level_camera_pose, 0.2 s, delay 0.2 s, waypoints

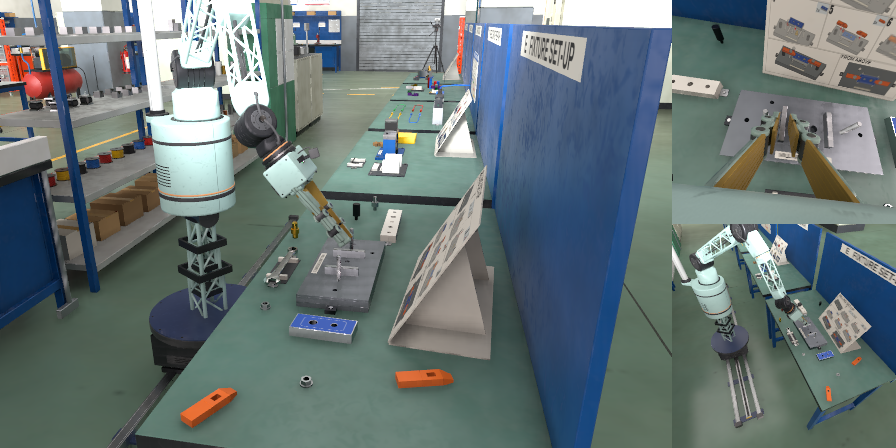R 12 497 1265, 61 78 -12, -19 0 -98, 18. Base. Camera 586, 0 35 94, 100 0 0
R503624566561578488481500402018 B500500500

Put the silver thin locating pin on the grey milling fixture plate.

R505612579550585483464502407018
